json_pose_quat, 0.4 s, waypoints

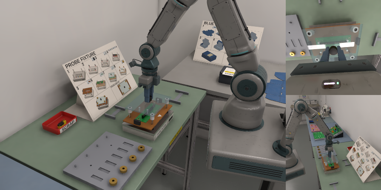R 447 -78 143, 1 0 -100, -23 -97 0, 25. Base. Camera 204 920 725, 23 -84 -48, -97 -26 0
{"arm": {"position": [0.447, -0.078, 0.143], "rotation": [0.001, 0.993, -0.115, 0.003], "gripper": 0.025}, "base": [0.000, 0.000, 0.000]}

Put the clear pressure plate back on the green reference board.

{"arm": {"position": [0.447, -0.078, 0.134], "gripper": 0.015}}
